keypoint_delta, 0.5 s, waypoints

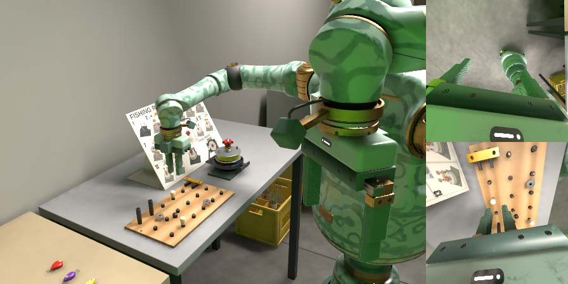R -145 550 1111, 1 100 0, 86 -1 -50, 22. L 141 270 393, 0 100 0, -29 0 96, 110. Base. Camera 670, -1 38 92, 100 4 0

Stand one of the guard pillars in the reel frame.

R427531408497500498501500506 L500500500 B500500500
